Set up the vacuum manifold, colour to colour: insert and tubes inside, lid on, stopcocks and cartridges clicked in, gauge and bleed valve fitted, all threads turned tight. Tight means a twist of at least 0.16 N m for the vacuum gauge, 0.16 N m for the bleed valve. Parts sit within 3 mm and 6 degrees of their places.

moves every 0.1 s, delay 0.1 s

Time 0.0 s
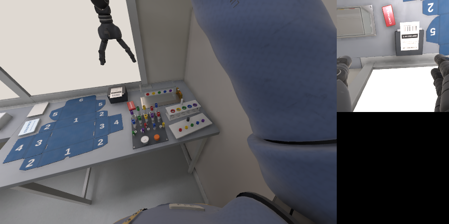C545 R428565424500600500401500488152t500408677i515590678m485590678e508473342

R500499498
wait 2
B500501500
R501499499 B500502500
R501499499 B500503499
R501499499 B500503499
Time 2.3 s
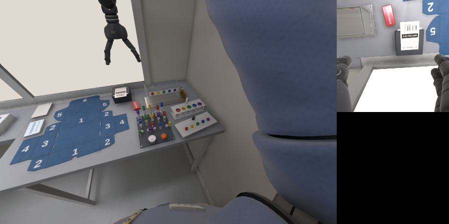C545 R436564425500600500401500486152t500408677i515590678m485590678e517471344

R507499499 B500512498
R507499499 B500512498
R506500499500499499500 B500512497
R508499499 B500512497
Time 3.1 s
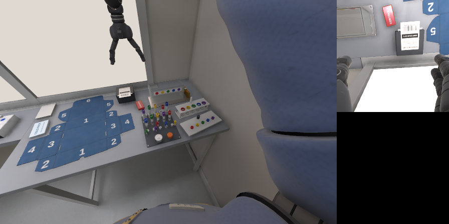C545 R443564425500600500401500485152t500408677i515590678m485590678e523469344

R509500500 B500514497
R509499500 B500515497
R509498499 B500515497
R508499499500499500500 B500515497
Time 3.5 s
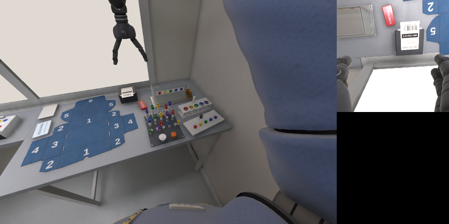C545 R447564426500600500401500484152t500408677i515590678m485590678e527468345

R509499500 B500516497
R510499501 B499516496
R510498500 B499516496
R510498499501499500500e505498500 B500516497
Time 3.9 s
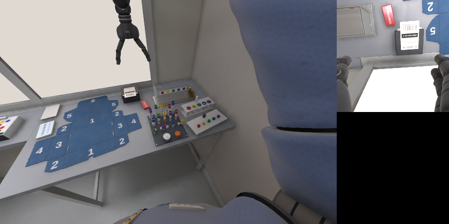C545 R452565426500600499401500483152t500408677i515590678m485590678e531467346

R510499500 B500517497
R510499500500499500500 B500517496
R511499500 B500517496
R511498500 B500517496
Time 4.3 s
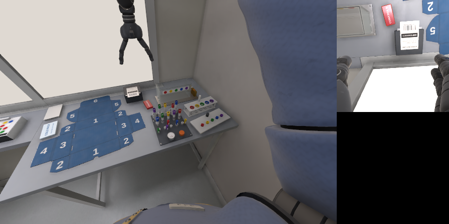C545 R456564427500600500402500482152t500408677i515590678m485590678e535466345

R511499500 B499518496
R510499500500499500500 B499518496
R510499500 B500518496
R511499501500499499500 B500518496
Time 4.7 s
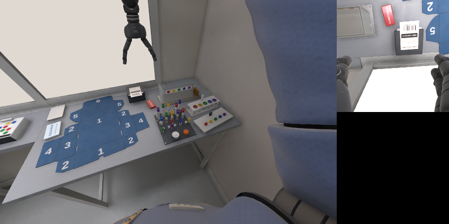C545 R461564427500600500402500481152t500408677i515590678m485590678e540465346

R511499501 B500518496
R511499500 B500518496
R511498500500499500500 B500518496
R512498501 B499519496
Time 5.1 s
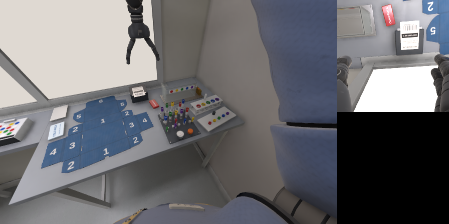C545 R466564428501600500402500480152t500408677i515590678m485590678e543464345

R511499500 B499519497
R510499500 B500518497
R510499501500499500500 B500518496
R512499502e505499500 B500518495
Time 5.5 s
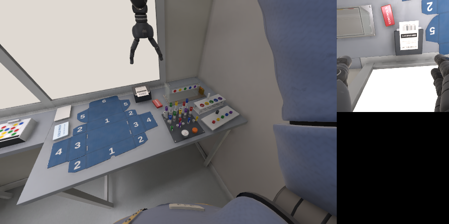C545 R471564429500600500402500479152t500408677i515590678m485590678e547464346

R512498500 B500518496
R510497500501499500500 B500518496
R510499501 B499519496
R511499501 B499519496
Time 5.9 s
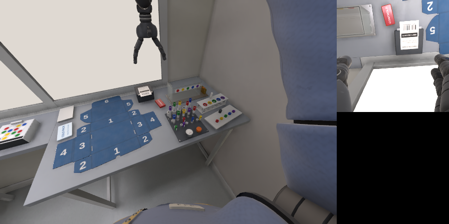C545 R476564429500600500402500478152t500408677i515590678m485590678e551463345

R511499500 B500518496
R511498501500499500500 B500518496
R511499501 B500518496
R510499500500499499500 B500518496
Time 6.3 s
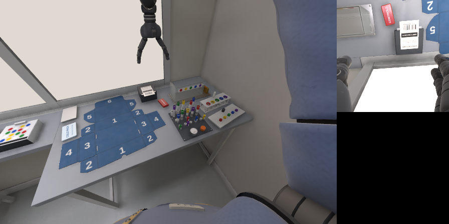C545 R481564430500600500403500477152t500408677i515590678m485590678e555462345

R510498500 B500517497
R510498501500499500500 B499517497
R511499501 B499517496
R511499501 B500517496
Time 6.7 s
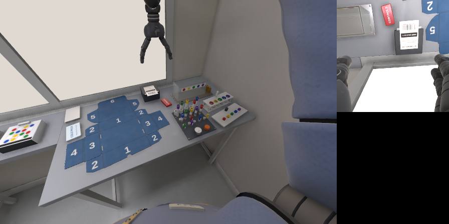C545 R486564431500600500403500476152t500408677i515590678m485590678e558462344

R509499501 B500517497
R509499501500499499500 B500517497
R509499500 B500516496
R509498500 B500516496
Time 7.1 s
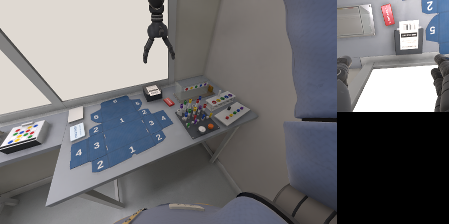C545 R490565432501600500403501475152t500408677i515590678m485590678e561462344

R510498501 B500516496
R509498501500499500500e503500500 B500515497
R508498501e502500500 B499515497
R508499501e503502501 B499515497
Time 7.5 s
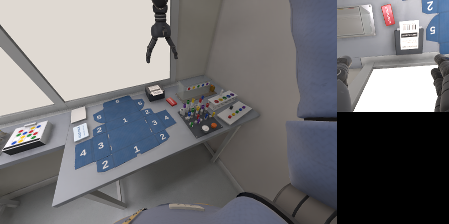C545 R495565433500600500403500474152t500408677i515590678m485590678e563461343

R509499500e504503502 B500515497
R508498501e504502501 B500514497
R508498501500499500500 B500514497
R508498500 B500513497
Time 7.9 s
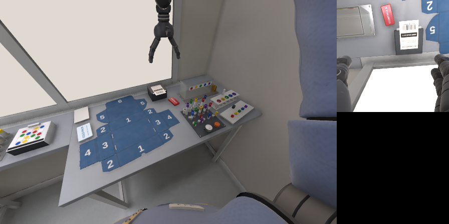C545 R499565434500600500404500474152t500408677i515590678m485590678e566461343

R507498500 B500513497
R507499501 B500512497
R507499501 B500512497
R506499500500499500500 B500512498
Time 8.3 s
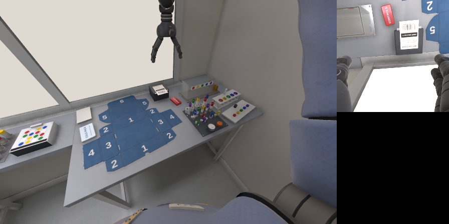C545 R502564434500600500404500473152t500408677i515590678m485590678e568461343

R506499500 B499512498
R506499500 B499511498
R506498500 B500510498
R506498500 B500510498
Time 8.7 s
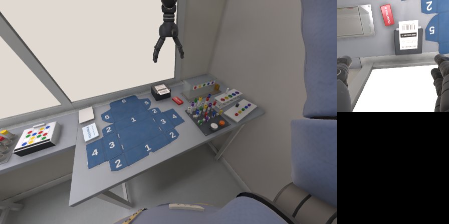C545 R505565435500600500404500472152t500408677i515590678m485590678e570461342

R505499501 B500509498
R504499500 B500509498
R504498499 B500509498
R504499499500499500500 B500508498
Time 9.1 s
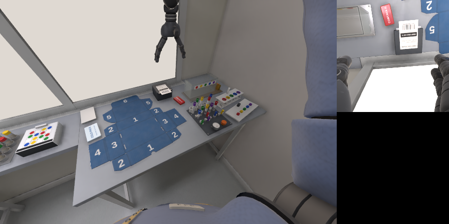C545 R508565435500600500404500472152t500408677i515590678m485590678e571461342

R504499499 B500507498
R504499500 B500507498
R503498500 B500507499
R502498500 B500506499
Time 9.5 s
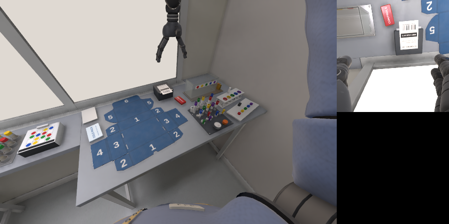C545 R510565436500600499404500471152t500408677i515590678m485590678e572461342

R502498499 B500505499
R503499499 B500505499
R502499499 B500504499
R501499499 B499504499
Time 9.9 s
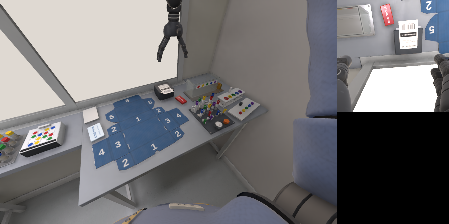C545 R511565436500600499404500471152t500408677i515590678m485590678e573461342

R501498499
R501498499 B500503499
hold
B500502500
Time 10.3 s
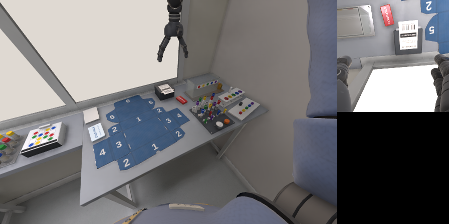C545 R512564436500600500404500471152t500408677i515590678m485590678e573461342

R499499499501499499500
R500498498
R500498498500500500500
hold
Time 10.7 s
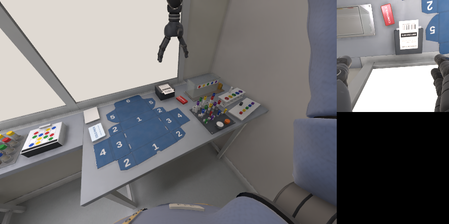C545 R512564436501600500404501470152t500408677i515590678m485590678e573461342

hold
hold
hold
hold
R499496498
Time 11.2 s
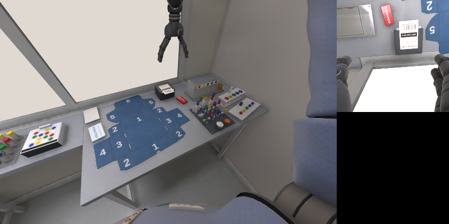C545 R512565437500600500404500471152t500408677i515590678m485590678e573461342

R499490499e498495503
R499483499e498487504
R499476498e498481503
R499473498e497480502
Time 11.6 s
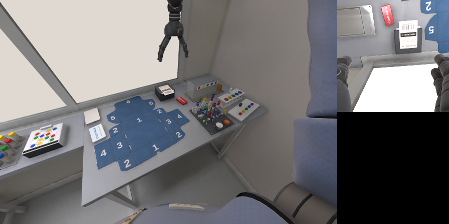C545 R512564437500600500404500471152t500408677i515590678m485590678e573461341

R499472498e497480502
R499474499e497481503
R499477499e497481503
R499478499e497481503
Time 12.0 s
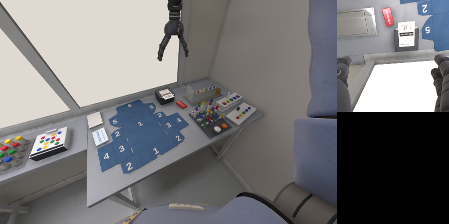C545 R512563436500600500404500471152t500408677i515590678m485590678e573460341

R499478498e498482503
R499477498e498482503
R499477498e498482503
R499477499e498482504
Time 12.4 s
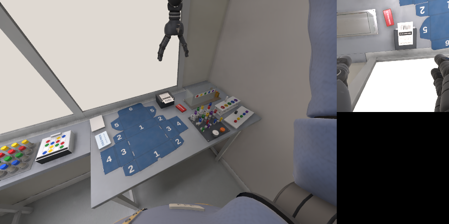C545 R512563436500600500404500471152t500408677i515590678m485590678e572460341

R499477499e498482504
R499480498e498482504
R499485498e499486505
Re499494505
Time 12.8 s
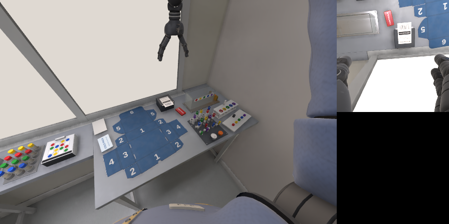C545 R512563436500600500404500471152t500408677i515590678m485590678e573460341

hold
hold
hold
hold
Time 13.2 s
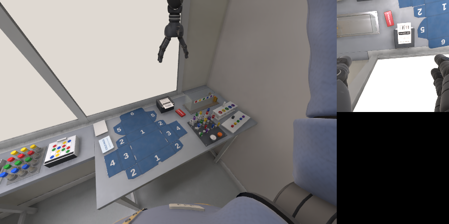C545 R512565436500600500404500471152t500408677i515590678m485590678e573461342

R503500493t500503500i500497500m500497500
R509504486500499500500t500512500i500489500m500489500e521509504
R520510477i500489500m500489500e539513503
R528516469500498500500t500510499i500490499m500490499
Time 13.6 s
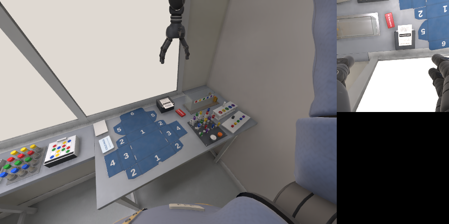C545 R515566433500600500405500470143t500416677i515582679m485582679e578462341

R533519463500497500500t500507499i500490499m500490499
R533519460500497500500t500507500i500489500m500489500
R534519459500498500500t500506500i500488500m500488500e549507486
R534520460499498500500t500507500i500495500m500495500e546507485
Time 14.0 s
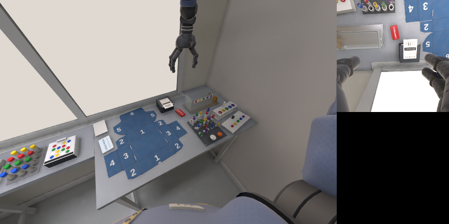C545 R528575418500600501406500467120t500426677i515569678m485569678e599465337

R534521460499497500500t500507500i500495500m500495500e545510484
R535521460499497500500t500508500i500496500m500496500e546512483
R535520460499497500500t500499500e545513482
R536521460t500511501i500487500m500487500e544514481
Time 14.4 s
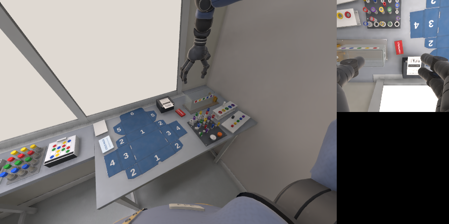C545 R543585401500600501407500463105t500435677i515562678m485562678e619468329

R535521459500498500500t500503500i500499500m500499500e543516479
R534521460500497500500t500503500i500499500m500499500e542518478
R534520460499497499500t500498499i500505500m500505500e541519478
R533519462499498499500
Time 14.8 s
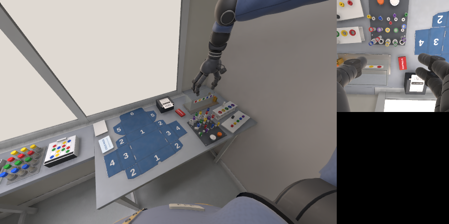C545 R558594384499600501409500459097t500439677i515558678m485558678e637473319

R529517466499498499500e541532484
R524514472499498500500e537534487
R516510481
R509505487500499499500
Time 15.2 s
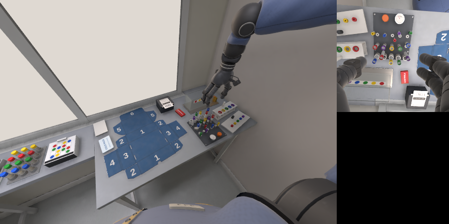C545 R569602371499600500410499457100t500438676i515560678m485560678e653485311

R503501493
hold
hold
hold
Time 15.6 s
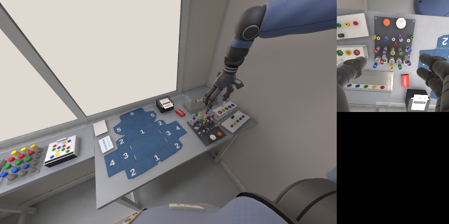C545 R571603369500600501410500456100t500438676i515560678m485560678e657487309

hold
hold
R498498498
R498497498
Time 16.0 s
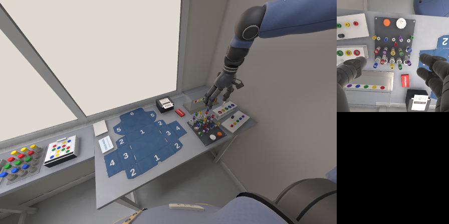C545 R571603369500600500410500456100t500438676i515560678m485560678e657487309

R498497498
hold
hold
R495500500500502500500t500505500i500497500m500497500
R491502501500505500500t500514500i500488500m500488500
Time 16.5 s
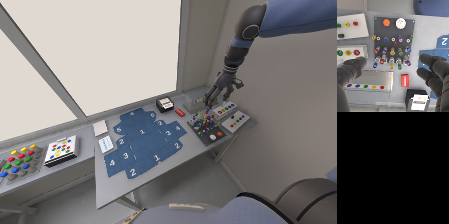C545 R571602369500600500410500456100t500438676i515560678m485560678e656487309

R484510504500510500500i500488500m500488500
R477519506500514500500t500508500i500488500m500488500
R473528508500517500500t500508500i500488500m500488500e480507529
R471531509500518501500t500511500i500488500m500488500e477509531
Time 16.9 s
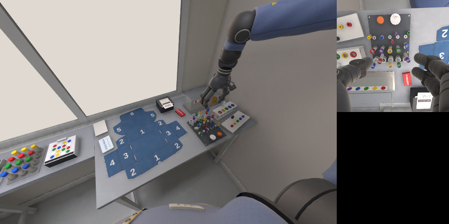C545 R565607371500600500405500469075t500451676i515548678m485548678e651487316

R471533508500518501500t500511500i500488500m500488500e479512531
R472533507501517501500t500512500i500488500m500488500e481518531
R476530506501515501500t500512500i500488500m500488500e489530529
R481525505500512501500t500512500i500488500m500488500e498540525
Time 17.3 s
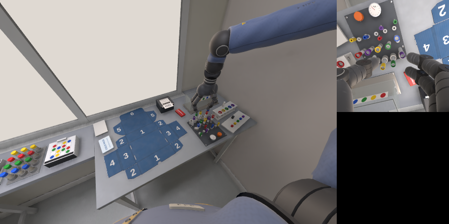C545 R554621375501600499400501494048t500463677i515534678m485534678e641491329

R488519503500508501500t500511500i500489500m500489500e502537518
R493513501501505501500t500508498i500493498m500493498e504526510
R497505499t500502500i500497500m500497500e504513503
Rt500506498i500495498m500495498e503507501
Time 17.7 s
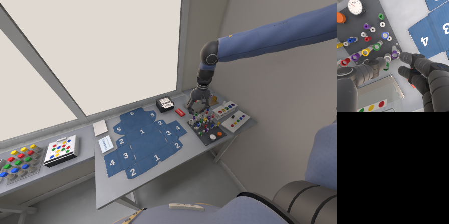C545 R548630377500600499400500507021t500477676i515521678m485521678e640503337

Rt500516494i500488496m500488496
Rt500502500i500498500m500498500
R499500499t500495503i500504502m500504502
R499505499t500491504
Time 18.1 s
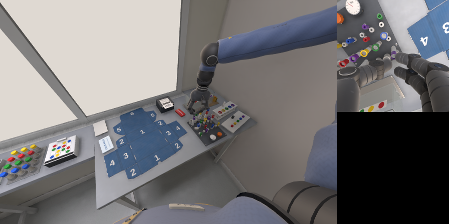C545 R548631377500600500400500507003t500488673i515513675m485513675e640504338

R499512498500500499500
R500520498
R500524499
R500521499
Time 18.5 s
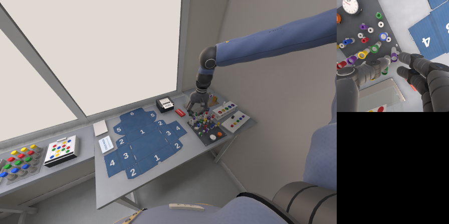C545 R548636377500600500400500507017t500479676i515519678m485519678e639507340

R500513498
R499505498
hold
hold
